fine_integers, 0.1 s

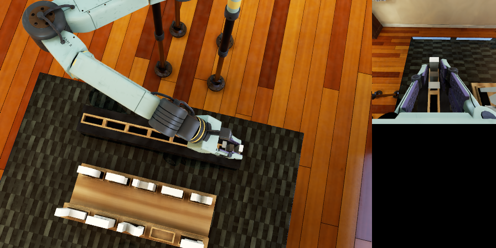R 600 244 835, -3 71 -70, 100 4 1, 28. Base. Camera 784 156 1745, -23 -6 -97, -27 96 1
60021,24437,83493,-17114,-17929,-7208,2817,0,0,0

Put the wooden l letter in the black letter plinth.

60020,24436,83947,-17112,-17927,-7205,2818,-25,20,-1
